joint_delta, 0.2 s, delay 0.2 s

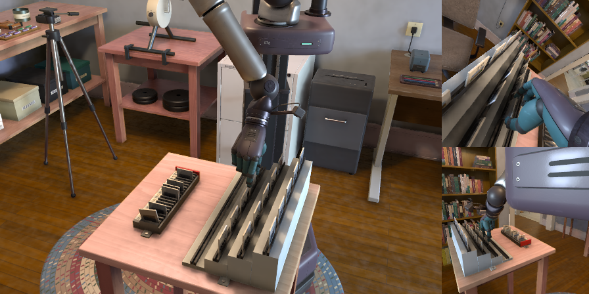R joints 47 78 39 114 27 -49 -55, 492 -76 90, 0 0 -100, 94 -33 0, 29, tips 15 16 124, 15 76 125, 6 43 73, -10 40 64, -21 39 58. Torso joints 877. Base. Camera 1408 -150 720, -86 -1 -51, -2 100 2

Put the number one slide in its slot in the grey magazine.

R529477526532599407571485t500507499i500494499m500500496r500500496l501501497
